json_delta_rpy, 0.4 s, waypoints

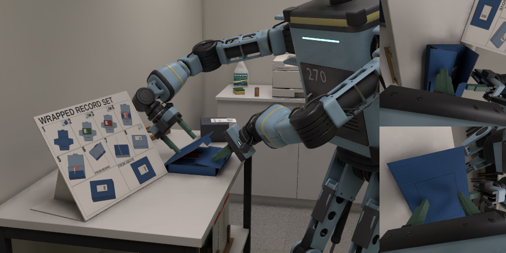R 438 -323 70, -54 46 -70, -53 47 71, 70. L 384 -193 45, 56 -56 -61, 42 -43 80, 0. Base. Camera 1131 1269 564, -40 -89 -24, -91 41 -1

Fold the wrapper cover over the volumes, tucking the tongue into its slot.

{"right": {"position": {"x": -2.5, "y": 4.2, "z": -9.5}, "rotation": {"roll": -5.2, "pitch": -6.6, "yaw": 0.5}, "grip": 0.68}, "left": {"position": {"x": 0.2, "y": -0.3, "z": -6.9}, "rotation": {"roll": 0.5, "pitch": 0.6, "yaw": 0.0}}}
